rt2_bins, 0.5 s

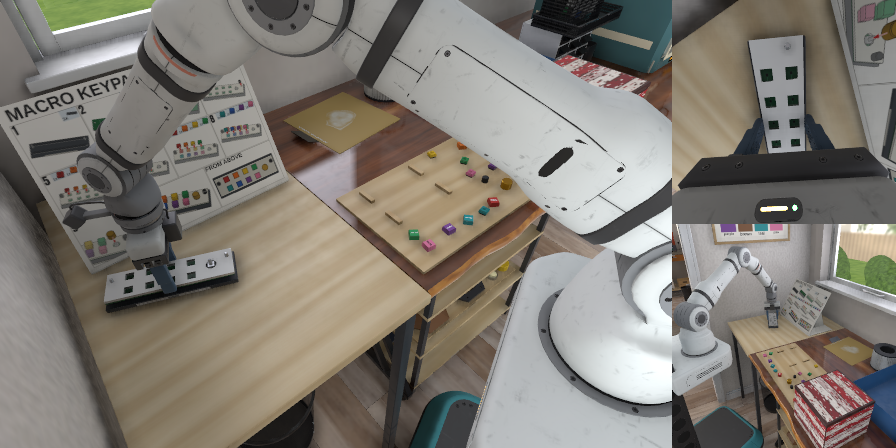R 689 117 33, 1 0 -100, 71 -70 1, 57. Base. Camera 202 366 577, 37 -61 -70, -87 -49 -4

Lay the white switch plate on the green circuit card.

0 128 128 127 129 128 127 88 128 128 128
